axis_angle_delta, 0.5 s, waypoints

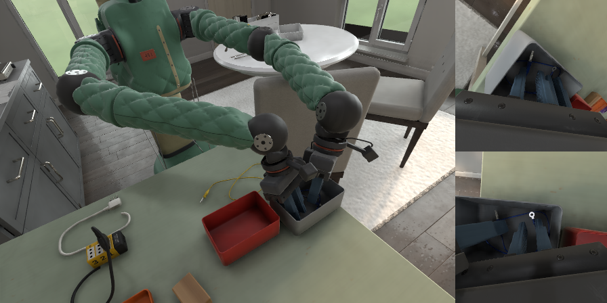R 1113 -98 828, 42 7 -91, 24 -97 3, 16. L 1108 -38 835, 11 -34 -93, 38 -85 36, 19. Camera 1326 -372 1309, -68 37 -64, 56 82 -13

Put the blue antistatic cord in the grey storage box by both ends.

right position: -0.9 -0.2 2.5; rotation: 0.65 -0.61 -0.46 0.6
left position: -0.3 0.4 2.6; rotation: 0.17 -0.39 0.91 0.2
